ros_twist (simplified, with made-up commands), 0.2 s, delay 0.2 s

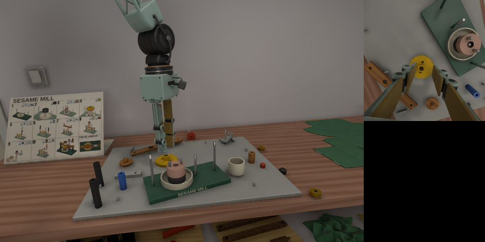R 519 -536 93, -1 0 -100, -89 46 1, 46. Base. Camera -128 -547 372, 95 -7 -30, -10 -99 -6

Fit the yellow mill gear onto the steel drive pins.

twist: {linear: {x: 0.012, y: 0.005, z: -0.009}, angular: {x: 0.04, y: 0.02, z: -0.08}}
gripper: {position: 0.046}
cmd_vel: {linear: {x: 0.000, y: 0.000}, angular: {z: 0.00}}
